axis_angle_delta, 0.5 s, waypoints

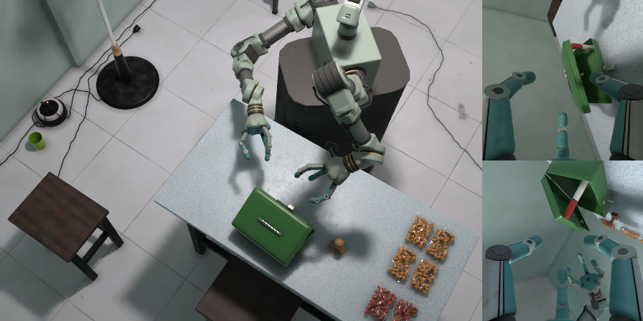R 410 332 900, 9 99 -13, -100 10 1, 75, tips 0 -45 147, 39 23 146, -39 22 147. L 288 507 975, 81 2 -58, -45 -61 -66, 95, tips 0 56 146, 48 -28 147, -48 -28 147. Camera 626 1182 2678, -7 -43 -90, -98 20 -2

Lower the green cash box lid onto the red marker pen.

done
